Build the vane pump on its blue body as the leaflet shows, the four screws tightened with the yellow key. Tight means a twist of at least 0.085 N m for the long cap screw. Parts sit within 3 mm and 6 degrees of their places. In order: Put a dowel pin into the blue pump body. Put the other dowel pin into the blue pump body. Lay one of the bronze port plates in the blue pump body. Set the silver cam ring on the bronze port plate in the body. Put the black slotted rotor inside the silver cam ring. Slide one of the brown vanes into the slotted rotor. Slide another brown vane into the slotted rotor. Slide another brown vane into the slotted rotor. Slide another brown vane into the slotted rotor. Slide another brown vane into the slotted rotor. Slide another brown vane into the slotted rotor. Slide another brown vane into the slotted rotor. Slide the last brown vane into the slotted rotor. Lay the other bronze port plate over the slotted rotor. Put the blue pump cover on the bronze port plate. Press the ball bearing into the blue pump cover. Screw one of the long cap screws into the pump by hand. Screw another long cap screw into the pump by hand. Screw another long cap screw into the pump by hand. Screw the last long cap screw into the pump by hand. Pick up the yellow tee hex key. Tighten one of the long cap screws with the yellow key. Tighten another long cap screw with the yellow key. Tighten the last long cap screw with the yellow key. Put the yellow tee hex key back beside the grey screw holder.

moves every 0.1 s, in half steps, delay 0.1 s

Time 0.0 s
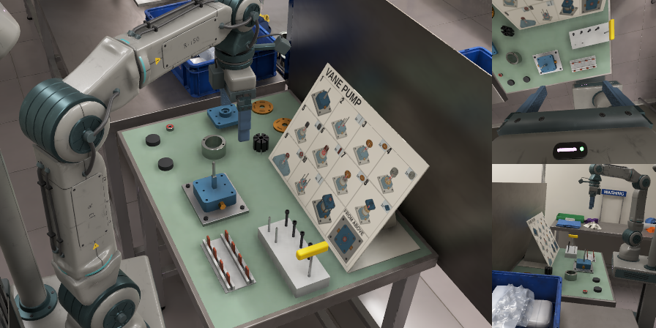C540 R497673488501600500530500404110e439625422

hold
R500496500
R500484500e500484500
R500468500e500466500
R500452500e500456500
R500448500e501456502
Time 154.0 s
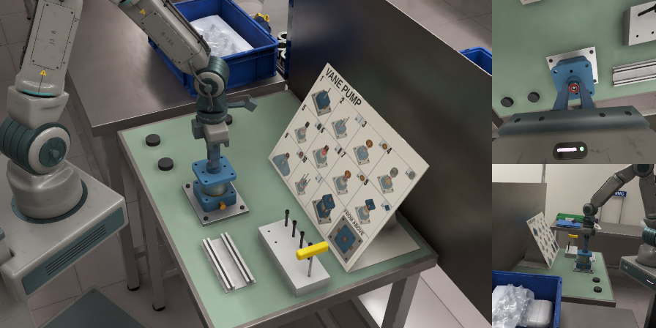C540 R484730523501600500530500405020e422609526

hold
R500504500
R500500500500500500510
R500500500500500500508
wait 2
R500498500
R500492500
R500486500
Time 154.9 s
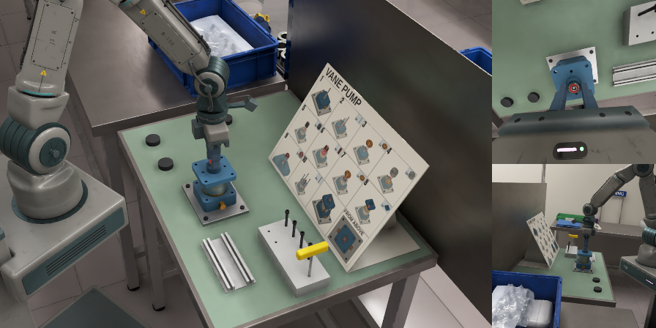C540 R484730523501600500530499405028e422609525

R500490500
R500496500
hold
hold
R500500500500502500482
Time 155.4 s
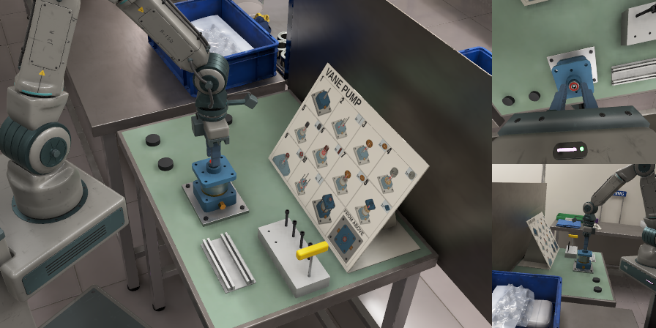C540 R484728523501600500530500405028e421608525

hold
R500500500500500500500
hold
R500502500
R500506500
R500512500
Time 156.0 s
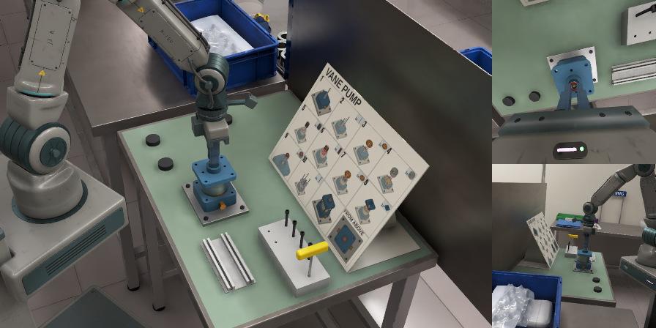C540 R484729523501600500530500405010e421608525

R500512500
R500512500
R500516500
R500520500
R499520498
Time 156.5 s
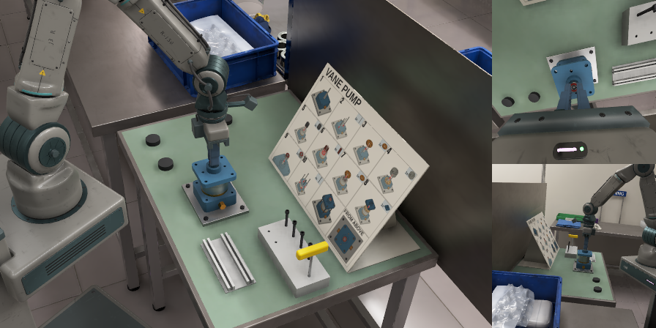C540 R484730523501600500530500405010e422609525

R499520498
R497520499
R497520499
hold
hold
R507492495
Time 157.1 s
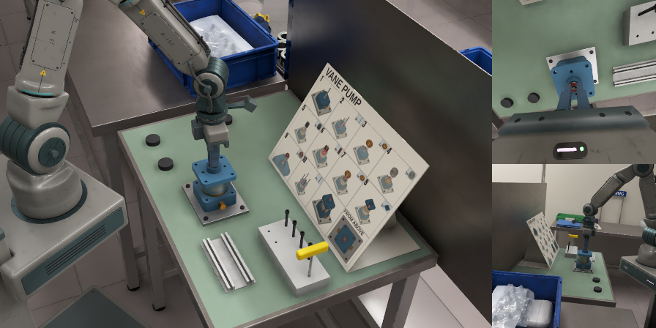C540 R484731523501600500530500405010e423609526

R518466486500502500512
R546464466500508500500
R571476449500514500500e544518511
R590492441500516500500
R593498439500516500500
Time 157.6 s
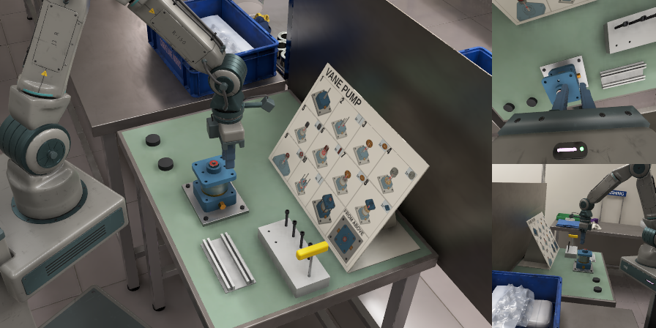C540 R498725514500600500522500402022e430612526

R590502436500516500500
R591510438500516500500
R587522440500516500500
R580534443500514500500
R558544459499512498500
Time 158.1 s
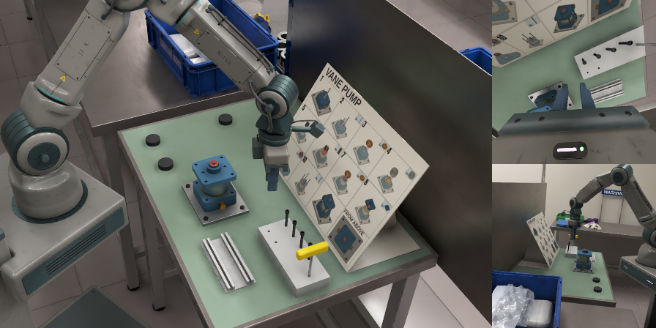C540 R521729498499600500508500400022e451624524

R535546476501510497500
R516538491501506497500e529528502
R507528495500504500500
R502518499
R500512500
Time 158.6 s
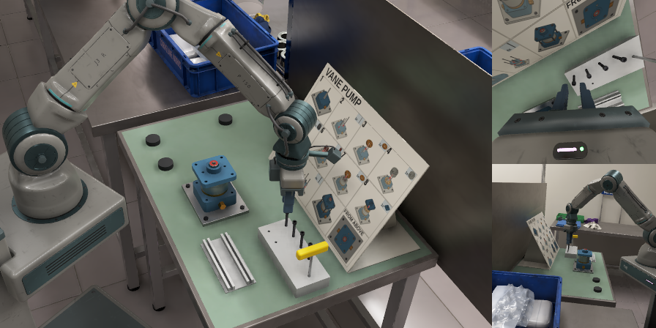C540 R527738494499600500502500400022e459631524

hold
hold
hold
R500512500499500498500
R500524500
R500520500
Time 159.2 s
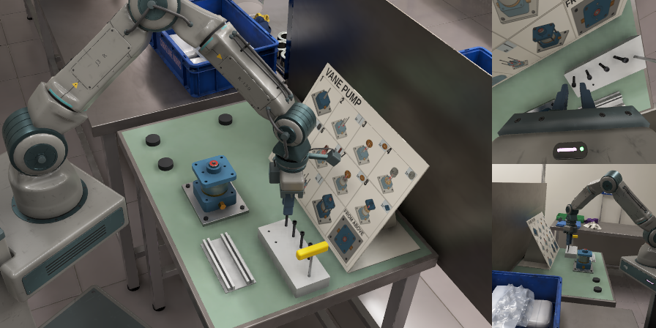C540 R526740494500600500502500400022e460632524

hold
hold
hold
R500500500500500500478
hold
hold
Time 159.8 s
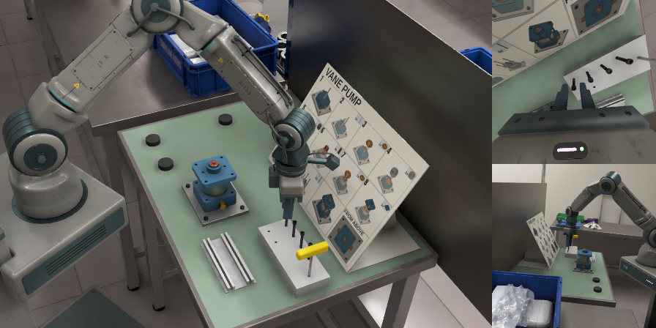C540 R527742494501600500502500400010e461633524

hold
R500488500
R500464500
R500440500500484500500
R500420500500458500500
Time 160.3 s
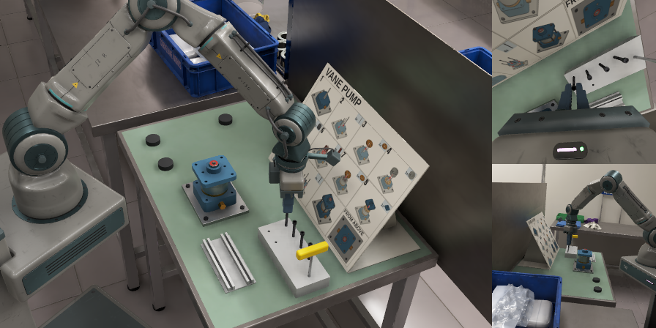C540 R527735494501600500506500400009e458630523

R498414501500430500500
R493416505500410500500
R485424515500396500500
R472434530500392500500e447458480
R459450542500392500500
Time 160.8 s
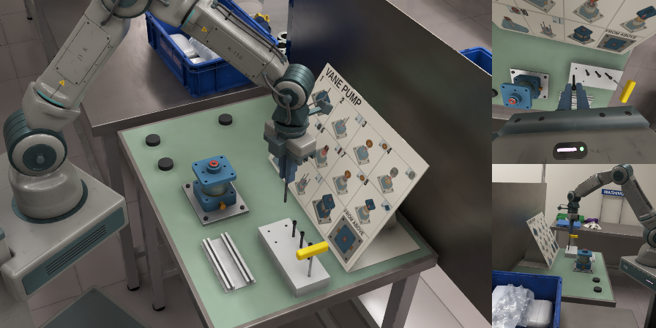C540 R523714497501600500577499436009e446618516

R452466554500392500500
R446482557499392503500
R443492558499390503500
R443498560500390500500
R443500560502392499500
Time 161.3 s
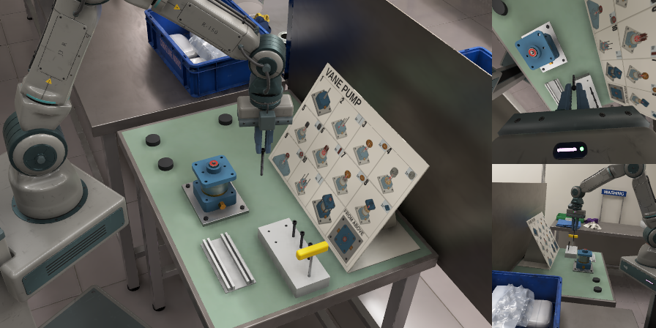C540 R511709511500600499598500521009e434611513

R443500560503392501500
R443500560501392502500
R444500557501394502500
R448500556500398500500
R456502548500412500500
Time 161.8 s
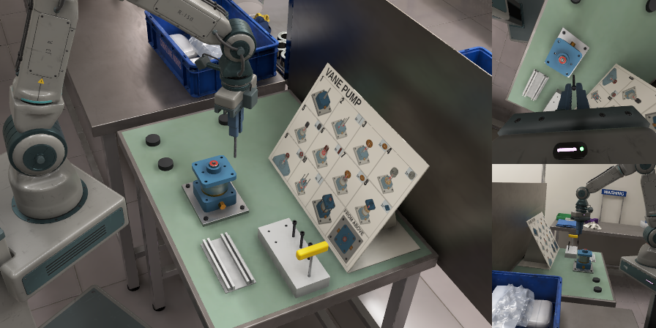C540 R495709528500600500528500596009e421605510

R466506537501434502500
R476508526503456501500
R485510515502476499500
R491510509500490500500
R495508504500496500500
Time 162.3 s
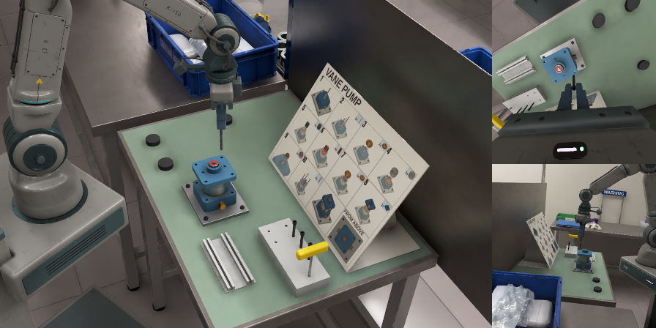C540 R488711534500600500491500600009e419604510

R501506502
hold
hold
hold
R500512500
R500524500
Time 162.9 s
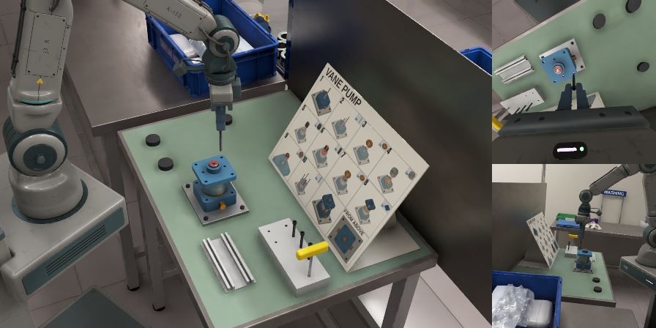C540 R489712534500600500490500600009e420605510

R500526500502500499500
R502522499
R500516500
R500514500
hold
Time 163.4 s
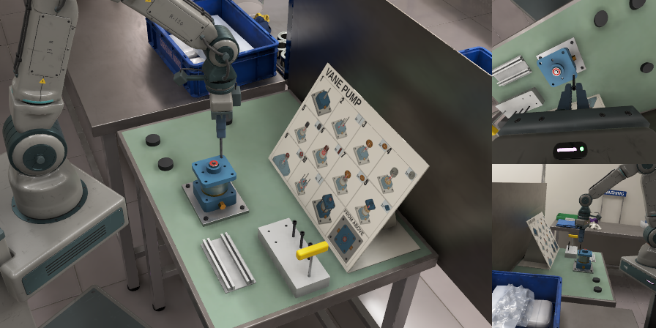C540 R489718534501600501490499600009e423606511

hold
hold
R500520500
R500542500
R500556500
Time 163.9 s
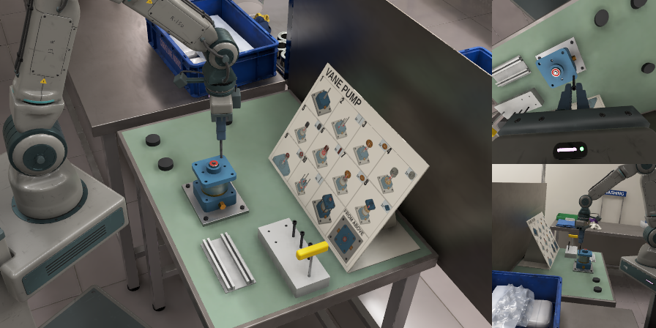C540 R488722534501600501490499600009e425607512

R500554500
R500542500
R500528500
R500518500e516506497
R500514500e513504494
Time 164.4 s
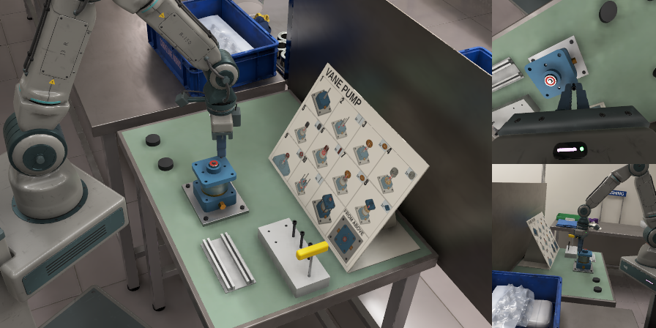C540 R489732534501600501490499600009e431610514

Re509504496
hold
hold
R500502500500550500500
R500502500500600500500
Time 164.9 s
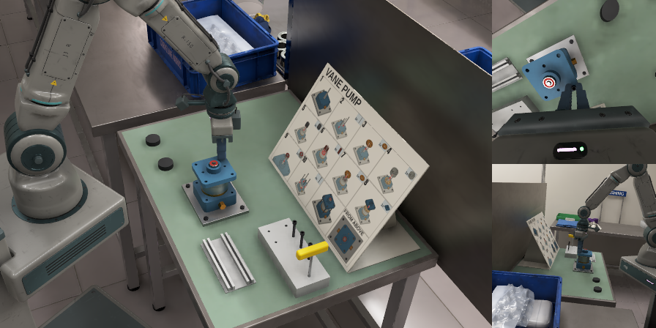C540 R489734534501600501494499600009e433610514

R500502500499622503500
R500502500501622502500
R500502500500622500500
R500502500498624501500
R500502500499624503500
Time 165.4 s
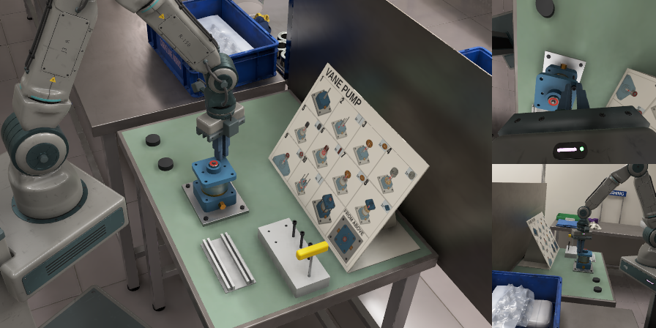C540 R489734534501600501585499552009e430610520

R500502500501624502500e489506535
R500502500500624500500
R501502502500624500500
R501502502501624502500
R501502502501624502500
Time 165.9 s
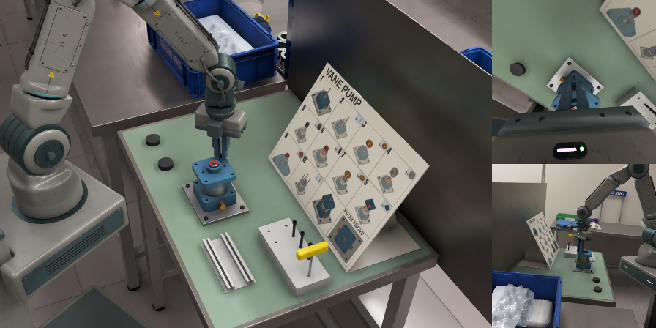C540 R489734534501600501584500445009e428612529

R501502502501622502500
R501502502500622500500e488512542
R501502502500624500500
R501502502501624502500
R501502502501624502500
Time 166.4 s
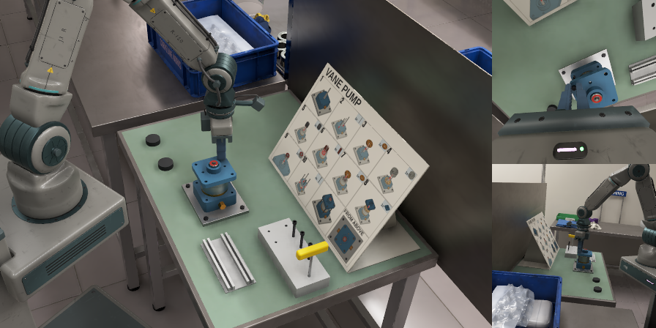C540 R488734534501600501487501401009e425615538

R501502502501624502500e486524552
R501502502500624500500
R501502502500622500500
R501502502501622502500
R501502502501624502500e489538559
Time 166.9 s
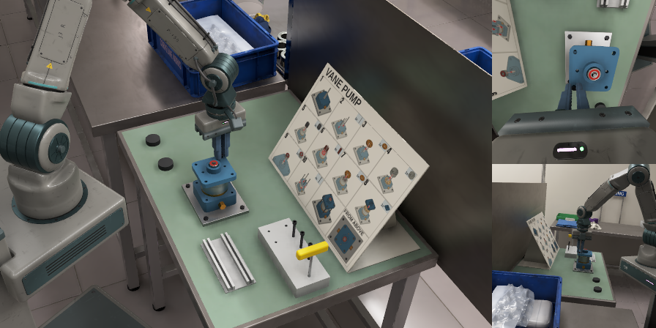C540 R488734534501600501405501468009e421621551

R501500502501624502500
R501500502500624500500
R501500502501624502500
R501500502501614502500e494546551
R501500502500572500500
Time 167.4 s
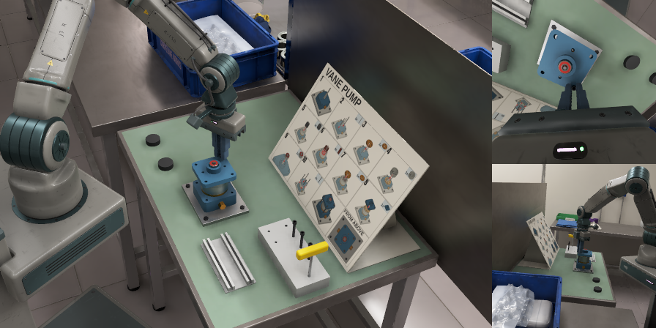C540 R488734534500600501431500572009e419632565

hold
R501500502500504500500
hold
hold
R501500502500450500510
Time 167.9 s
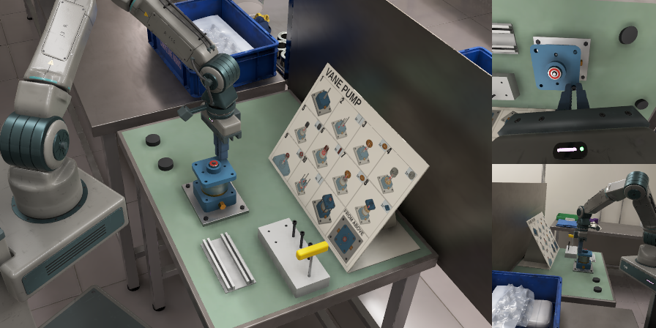C540 R488734534501600500448500585009e418634567

R501500502500400500507
R501500502500376500500
R500500500501376497500
R499500498501376497500e510462448
R499498498499378498500
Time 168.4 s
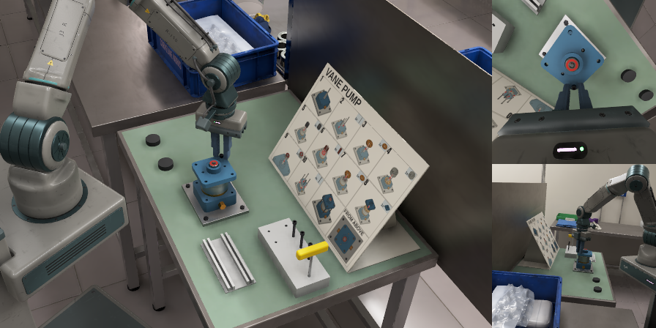C540 R489735535501600501401501511016e421623555

R500498500497378499500
R500500500500378500500
R500500500500378500500
R500500500500378500500
R500500500500378500500
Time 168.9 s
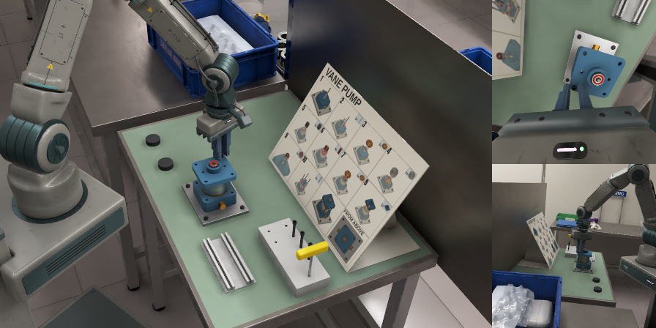C540 R489734535501600500447501415016e424616541

R499500498500378500500
R499498498500378500500e508488464
R500498500499378498500
R500500500499378498500
R500500500500378500500
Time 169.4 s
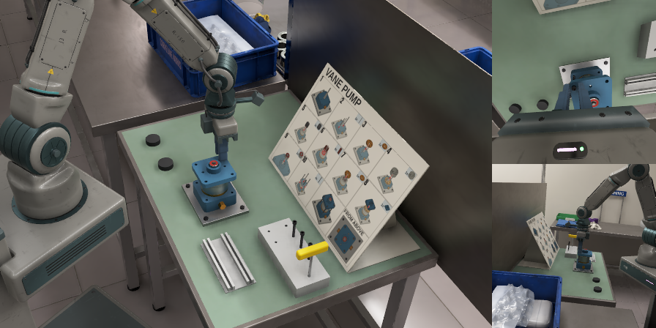C540 R489734535501600500553500415016e427612531

R499500498500378500500
R500500500500376500500
R500500500500378500500
R500500500500378500500
R500500500500378500500e508496479
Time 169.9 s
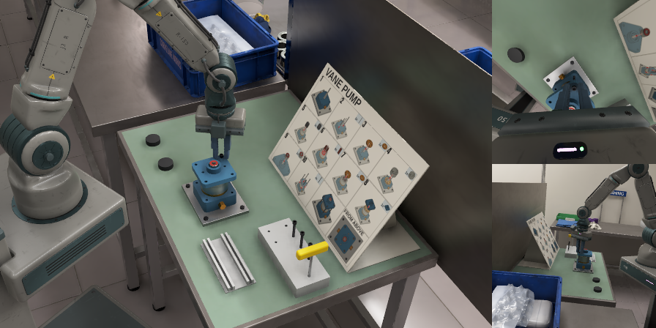C540 R489734534501600500600499500016e430611523

R500498500500378500500
R500500500500378500500
R501500497500378500500
R499500498500378500500
R500500500500386500500
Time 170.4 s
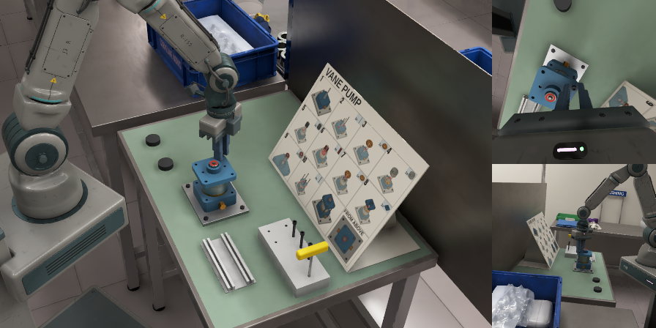C540 R489734534500600500533500594016e432610515

R500500500500426500500
hold
hold
hold
R500500500500550500492
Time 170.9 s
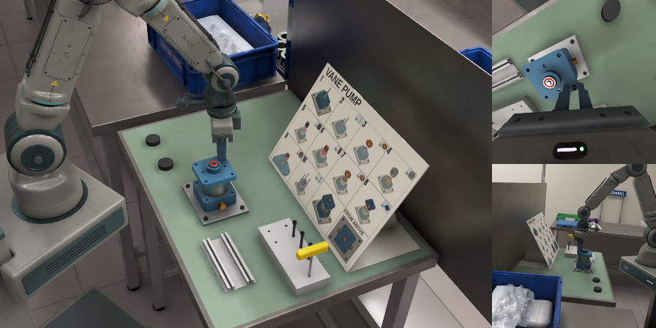C540 R489734534501600500490500600016e433610513

R500500500500600500500
R500500500500622500500e489502529
R500500500500622500500
R500500500500622500497
R500500500500622500500
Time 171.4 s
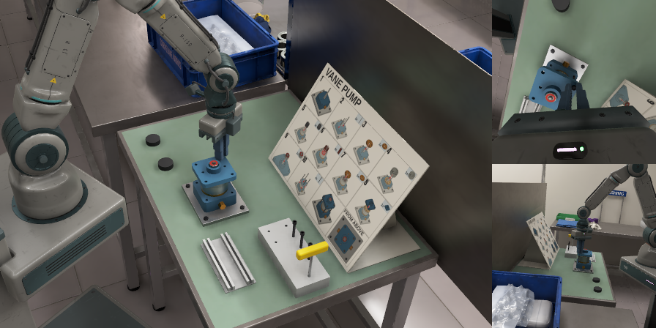C540 R489734534500600500572500569008e431611519

R500500500500622500500
R500500500500622500500e489504533
R500500500500622500500
R500500500500622500500
R500500500500624500500
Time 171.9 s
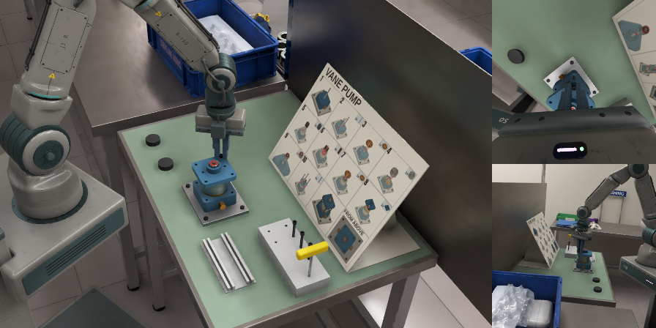C540 R489734534501600500597500476008e429611526

R500500500498624501500
R500500500500622500500
R500500500500622500500e487512541
R500500500500622500500
R500500500500622500500
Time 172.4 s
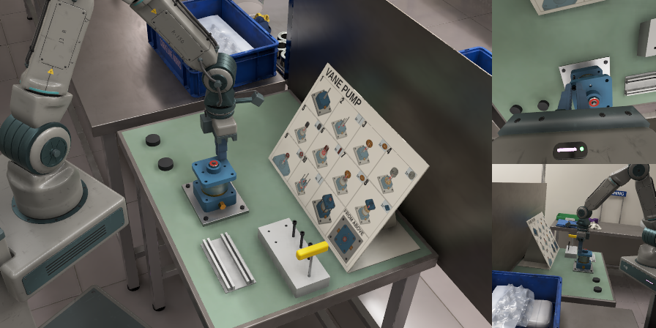C540 R488734534501600500520500402008e426614535

R500500500500622500500
R500500500500622500500e488522551
R500500500500622500500
R502500499500622500500
R502500499500622500500
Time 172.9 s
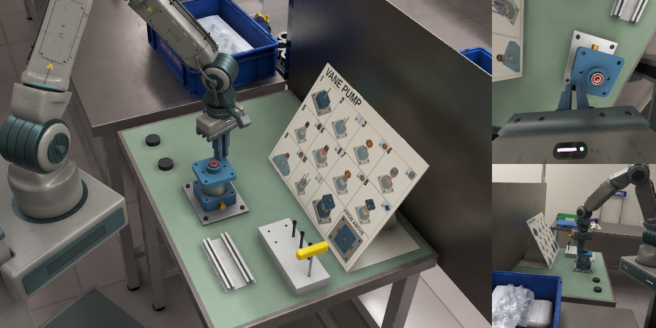C540 R488734534501600500420501439008e422619547

R502500499500622500500e487538556
R500500500500622500500
R500500500500622500500
R500500500500622500500
R502500499500614500500e491546550
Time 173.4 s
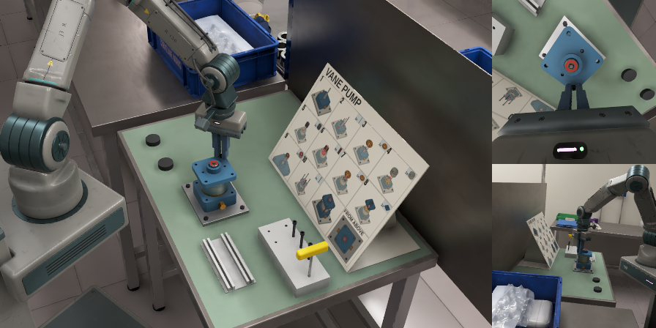C540 R488734534501600500416500555008e419630563

R500498500500572500500
R500498500500528500500
hold
hold
hold
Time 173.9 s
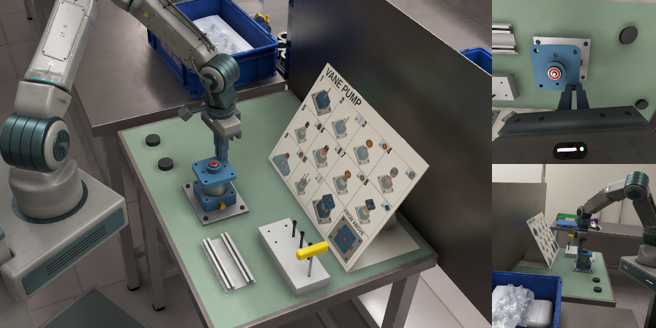C540 R488735534501600500448500585008e418634567

hold
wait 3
R500498500500450500507
R500498500500400500500
R500498500500380500500
R500498500500378500500e508460453
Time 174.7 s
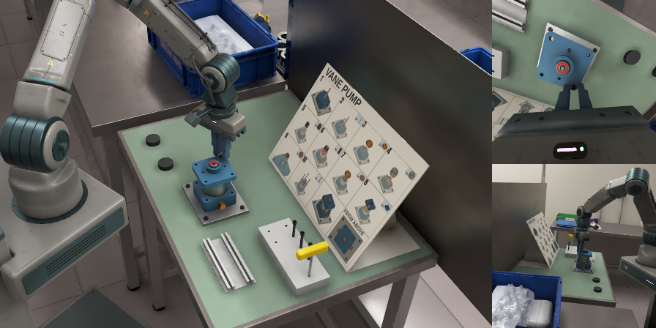C540 R489734534500600500415500553015e419630563

R500500500499378498500
R500500500500378500500
R499500498500378500500
R499500498500376500500
R498500501500378500500
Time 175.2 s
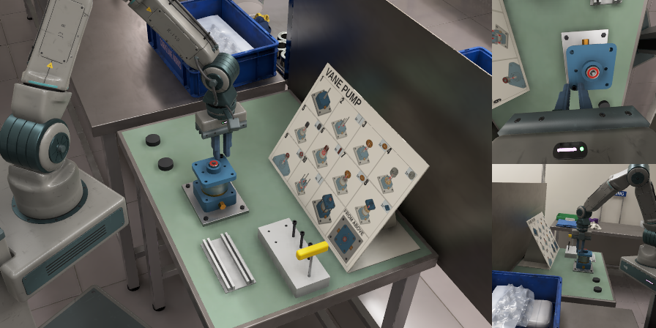C540 R489734534501600500422500437015e423618546

R500498500500378500500e511480456
R500498500500378500500
R500500500500378500500
R500500500500378500500
R500500500500378500500
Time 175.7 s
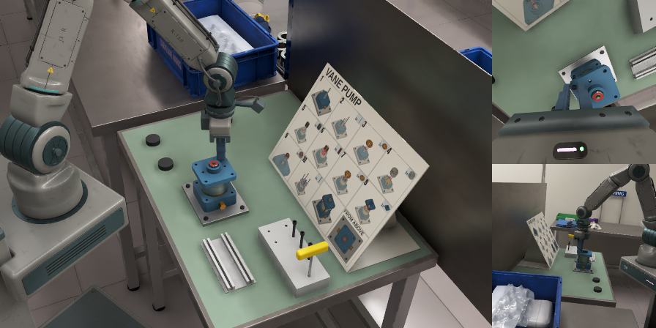C540 R489734534500600500522500403015e426613534

R500500500500378500500
R500500500500378500500
R500500500500378500500e509494472
R500500500500378500500
R500500500500378500500
